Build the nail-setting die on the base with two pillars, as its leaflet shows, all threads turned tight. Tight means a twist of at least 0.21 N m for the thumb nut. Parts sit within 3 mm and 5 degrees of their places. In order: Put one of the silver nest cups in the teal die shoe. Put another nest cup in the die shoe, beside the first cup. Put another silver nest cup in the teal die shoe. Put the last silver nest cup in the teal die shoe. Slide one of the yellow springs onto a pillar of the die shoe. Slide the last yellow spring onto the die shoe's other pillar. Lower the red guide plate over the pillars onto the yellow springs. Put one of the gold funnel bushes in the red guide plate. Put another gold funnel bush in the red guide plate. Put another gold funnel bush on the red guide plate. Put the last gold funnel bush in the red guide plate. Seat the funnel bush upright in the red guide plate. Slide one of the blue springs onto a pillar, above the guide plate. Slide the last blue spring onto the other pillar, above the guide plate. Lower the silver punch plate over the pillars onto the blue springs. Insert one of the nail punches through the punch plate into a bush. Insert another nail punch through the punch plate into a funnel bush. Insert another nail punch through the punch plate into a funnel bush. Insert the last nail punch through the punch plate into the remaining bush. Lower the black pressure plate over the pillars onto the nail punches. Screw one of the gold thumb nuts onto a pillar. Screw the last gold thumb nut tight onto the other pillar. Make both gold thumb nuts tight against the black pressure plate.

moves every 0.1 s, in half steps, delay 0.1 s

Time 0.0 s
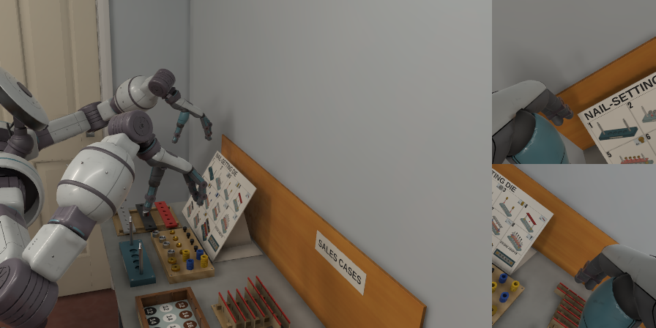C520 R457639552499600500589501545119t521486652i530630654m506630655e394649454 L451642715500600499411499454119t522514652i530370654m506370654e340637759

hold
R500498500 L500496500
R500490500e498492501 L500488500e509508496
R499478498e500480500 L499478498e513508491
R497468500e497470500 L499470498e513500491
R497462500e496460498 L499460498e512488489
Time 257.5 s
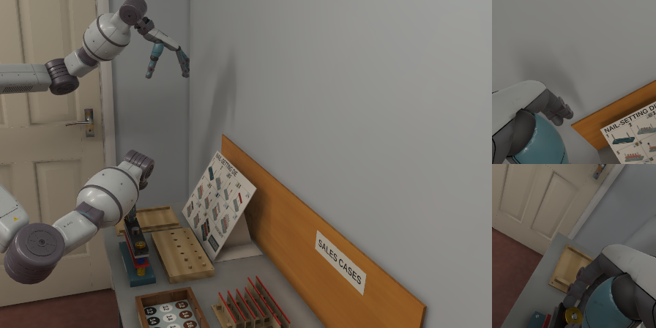C520 R407690628499600499479501598019t518537653i534574654m508577655e381654502 L429577703500600499411499455119t522514652i530370654m506370654e320590727

R501500502500600497500e446548483
R501500502500602497500t509532488
R501500502500604497500
R501500502500606497500
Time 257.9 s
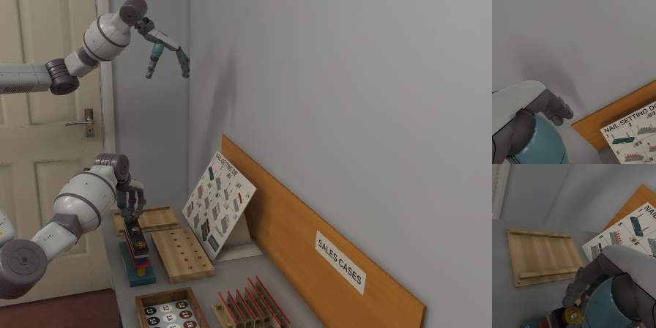C520 R407690628498600500546501589017t517537652i535574654m508576654e371663498 L429578703500600499411499455119t522514652i530370654m506370654e320590727

R501500502499606498500t511532489i495485494
R501500502497608500500
R498500504497606500500t515532488i496483493m500487494
R496500505496590498500
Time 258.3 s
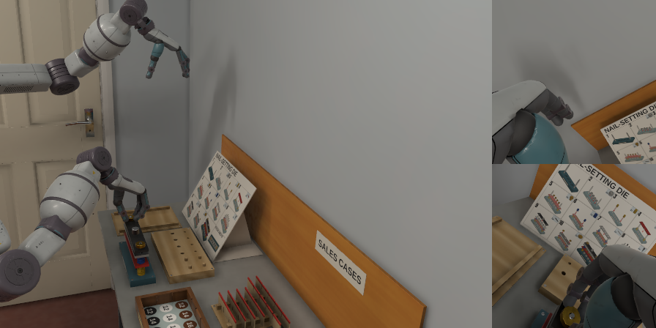C520 R408690627498600501593501536014t513538652i534576655m508571652e359677511 L429578703500600499411499455119t522514652i530370654m506370654e320590727

R495500506496570498500t512530489i497484494
R496498508496542498500e490510559
Rt516527491i496484494m500490495e502502530
hold
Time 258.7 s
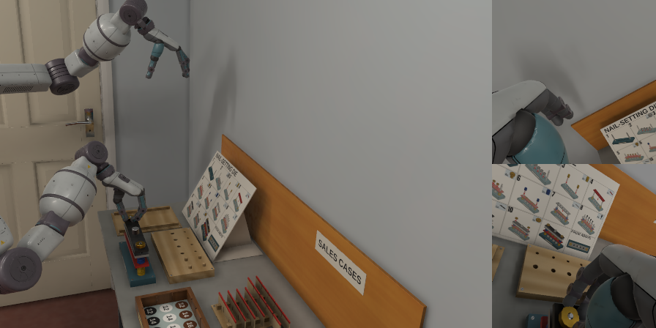C520 R408690627500600500600500494008t508544649i534575654m508570653e353684527 L429577703500600499411499455119t522514652i530370654m506370654e320590727

Rt515525492i497482494m499487494
hold
Rt513519494i497485495m499489495
R494506509t512507499i498494498m501500499
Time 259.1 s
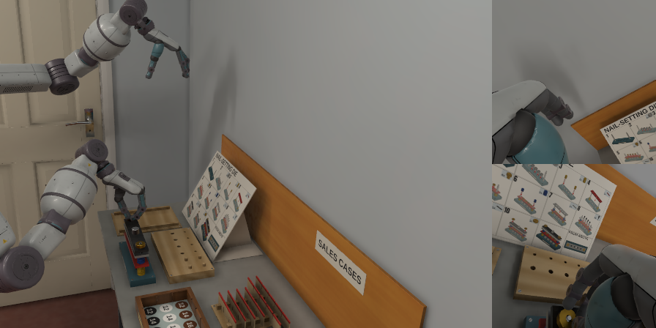C520 R408689627500600500600500494000t511550648i534572654m507567652e354683529 L429578703500600499411499455119t522514652i530370654m506370654e320590727

R494504509t508490504i500507500m501513502
Rt506481504i500512500m501514502
R494504509500490503500t508479504i500512500m501517502
R495506506500470503500t510478504i500507501m501509501
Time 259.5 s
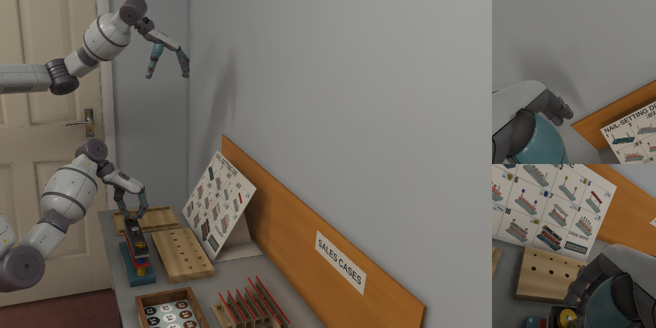C520 R408688628500600500600500494016t513543650i534581654m509579654e354683529 L429577703500600499411499455119t522514652i530370654m506370654e320590727

R497506502498442501500t511484503
R500500500500412500500t505496501e538458399
R500500497501392502500t500504500
R500502497501382502500
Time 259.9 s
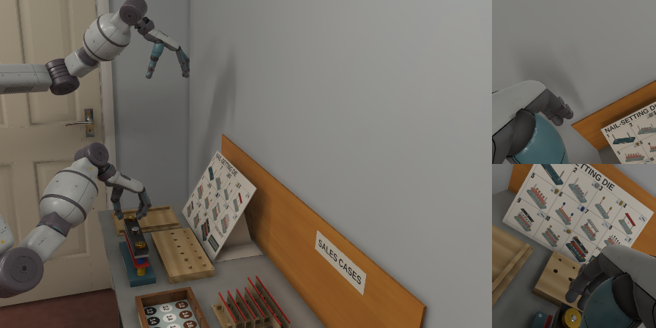C520 R407689629500600498593501538040t524525654i534586655m509585654e358680518 L429577704500600499411499455119t522514652i530370654m506370654e320590727

R499504498502388503500
R500504500502410503500t499502500
R500502500502438503500t499503500i500496500m500497500
R500504500502468503500t499506500i500494500m500495500
